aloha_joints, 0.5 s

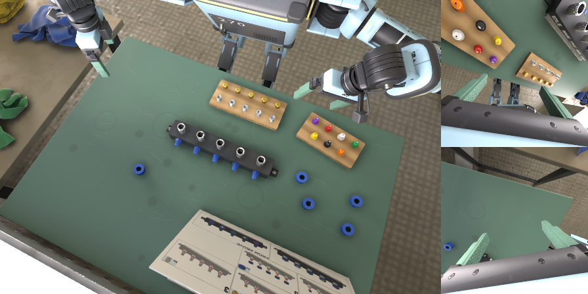R joints 156 68 -98 117 -69 104 -60, 421 -335 991, 0 0 -100, -93 -37 0, 110. L joints 106 72 -43 127 120 -99 74, 364 270 973, -7 -39 -92, 23 -90 37, 110. Torso joints 303. Base. Camera 819 156 1628, -34 -13 -93, -32 95 -1
[1.842, 1.254, -0.754, 2.223, 2.099, -1.726, 1.290, 1.00, 2.723, 1.180, -1.713, 2.046, -1.201, 1.807, -1.050, 1.00, 0.303, 0.000, 0.000, 0.000]

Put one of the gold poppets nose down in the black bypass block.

[2.126, 1.024, -1.085, 2.290, 2.010, -1.722, 1.380, 1.00, 2.721, 1.182, -1.714, 2.048, -1.203, 1.804, -1.050, 1.00, 0.305, 0.000, 0.000, 0.000]
